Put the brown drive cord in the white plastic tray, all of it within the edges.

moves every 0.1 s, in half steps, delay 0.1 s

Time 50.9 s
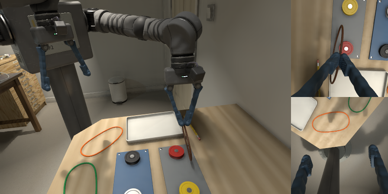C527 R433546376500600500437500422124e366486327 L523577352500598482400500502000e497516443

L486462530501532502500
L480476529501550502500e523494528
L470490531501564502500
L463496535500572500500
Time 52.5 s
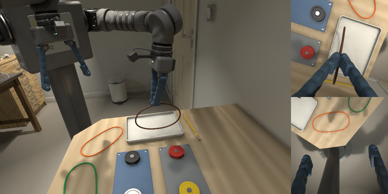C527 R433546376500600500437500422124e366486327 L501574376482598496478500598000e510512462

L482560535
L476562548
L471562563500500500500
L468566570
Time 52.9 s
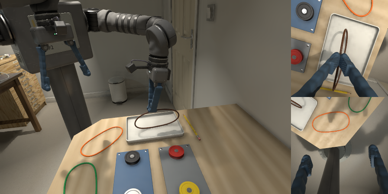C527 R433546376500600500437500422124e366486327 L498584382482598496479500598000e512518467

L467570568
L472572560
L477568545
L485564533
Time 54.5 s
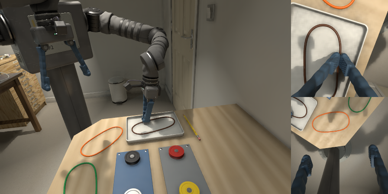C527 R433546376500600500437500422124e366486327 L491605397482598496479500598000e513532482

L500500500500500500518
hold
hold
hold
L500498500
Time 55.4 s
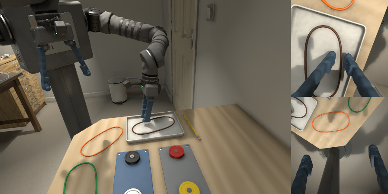C527 R433546376500600500437500422124e366486327 L491602397482598496479500598018e514531482

L486406523
L477404536
L477420538
L481440533
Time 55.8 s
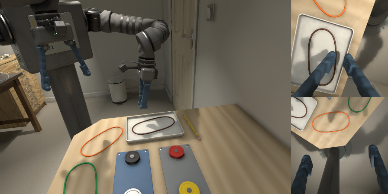C527 R433546376500600500437500422124e366486327 L488586401483598495479501598018e516523485

L488466519
hold
hold
hold
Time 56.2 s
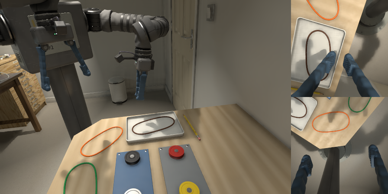C527 R433546376500600500437500422124e366486327 L486580405483598496479500598018e518519489

hold
hold
hold
hold
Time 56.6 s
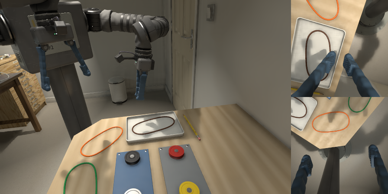C527 R433546376500600500437500422124e366486327 L486580405482598496479500598018e518519488

hold
hold
hold
hold
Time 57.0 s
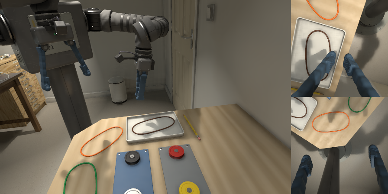C527 R433546376500600500437500422124e366486327 L486580405482598496479500598018e518519488

done
